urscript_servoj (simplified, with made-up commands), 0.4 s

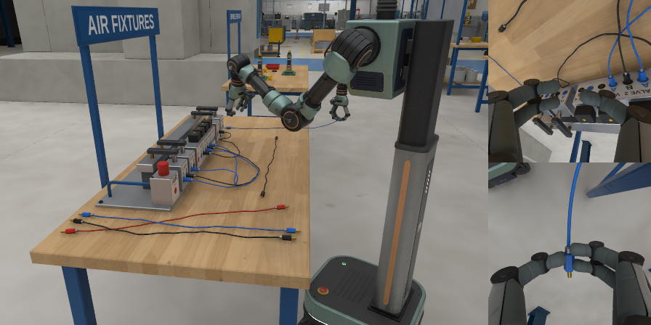R joints 2 55 79 55 -85 6, 414 -574 15, 0 0 -100, 97 -26 0, 5, tips 0 -13 129, 12 8 131, -12 10 131. L joints 33 -8 95 10 -111 -84, 601 127 181, 27 -28 -92, 8 96 -27, 23, tips 0 21 130, 12 -19 130, -12 -19 131. Torso joints 741. Base. Camera -375 1417 584, 55 -75 -37, -81 -59 -1
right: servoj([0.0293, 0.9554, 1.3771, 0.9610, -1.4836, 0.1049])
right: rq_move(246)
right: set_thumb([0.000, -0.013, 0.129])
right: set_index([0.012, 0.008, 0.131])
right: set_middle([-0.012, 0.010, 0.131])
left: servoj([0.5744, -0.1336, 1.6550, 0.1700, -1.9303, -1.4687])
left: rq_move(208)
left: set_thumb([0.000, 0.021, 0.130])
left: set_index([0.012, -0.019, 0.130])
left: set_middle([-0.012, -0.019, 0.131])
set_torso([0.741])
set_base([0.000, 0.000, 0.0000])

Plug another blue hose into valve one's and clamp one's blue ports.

right: servoj([-0.0730, 0.9980, 1.4904, 1.0043, -1.4506, 0.1863])
right: rq_move(255)
right: set_thumb([0.000, 0.011, 0.108])
right: set_index([0.012, -0.009, 0.119])
right: set_middle([-0.012, -0.012, 0.115])
left: set_index([0.012, -0.020, 0.130])
set_base([0.017, -0.015, -0.0085])
